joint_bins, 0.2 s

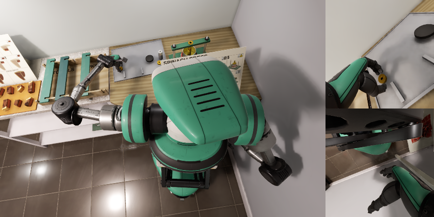R joints -41 34 -21 141 1 -110 1, 37 -255 725, -67 -58 -46, 40 23 -89, 96, tips 15 -12 123, 21 106 124, 4 106 125, -13 107 122, -28 104 102. L joints 87 89 -91 108 66 -47 35, 500 426 889, 0 -1 -100, -100 -10 0, 34, tips 15 -22 124, 23 -71 125, 6 -71 125, -10 -40 66, -21 -39 60. Torso joints 237. Base. Camera -177 43 1778, 39 9 -91, 4 -100 -8

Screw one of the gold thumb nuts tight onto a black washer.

128 128 128 128 128 128 128 255 128 128 128 128 128 128 128 128 128 128 128 128 128 128 128 126 127 127 127 126 130 130 73 129 126 127 128 126 128 128 126 127 128 128 126 128 128 126 128 128 128 128
